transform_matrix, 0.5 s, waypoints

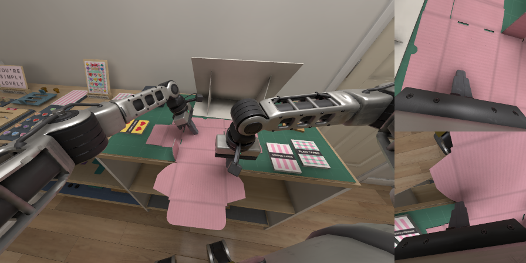R 317 -176 55, 7 -2 -100, 32 95 1, 0. L 518 -106 27, -16 -42 -89, -94 34 1, 0. Base. Head -14 45. Camera 116 -18 436, 69 -17 -70, -24 -97 0
right matrix: -0.943 0.323 0.072 0.317 0.323 0.946 -0.017 -0.176 -0.074 0.008 -0.997 0.055; gripper: 0.000
left matrix: -0.295 -0.942 -0.161 0.518 -0.845 0.336 -0.417 -0.106 0.447 0.013 -0.895 0.027; gripper: 0.000
base: 0.000 0.000 0.000
head: -0.238 0.786

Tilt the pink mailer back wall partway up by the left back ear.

right matrix: -0.942 0.332 0.047 0.334 0.332 0.943 -0.011 -0.181 -0.048 0.005 -0.999 0.061
left matrix: -0.293 -0.942 -0.163 0.518 -0.850 0.334 -0.407 -0.107 0.438 0.019 -0.899 0.009
head: -0.236 0.785
